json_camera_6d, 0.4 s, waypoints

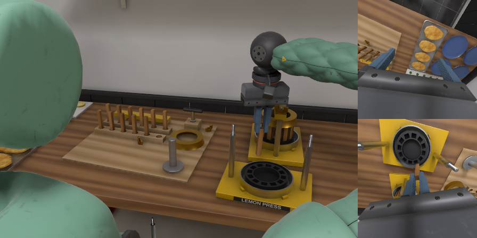R 219 22 913, 2 90 44, -100 5 -7, 11. L -486 -155 964, 2 90 43, -99 -4 14, 110. Camera 582, -2 -90 -43
{"right": {"position": [0.219, 0.022, 0.913], "rotation": [0.084, 0.437, -0.896, -0.996, 0.052, -0.068], "gripper": 0.011}, "left": {"position": [-0.486, -0.155, 0.964], "rotation": [-0.146, 0.429, -0.891, -0.989, -0.042, 0.142], "gripper": 0.110}}

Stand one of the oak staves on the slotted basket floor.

{"right": {"position": [0.274, 0.048, 0.880], "rotation": [0.165, 0.425, -0.890, -0.986, 0.092, -0.139], "gripper": 0.000}, "left": {"position": [-0.485, -0.155, 0.964], "rotation": [-0.146, 0.430, -0.891, -0.989, -0.043, 0.141], "gripper": 0.110}}
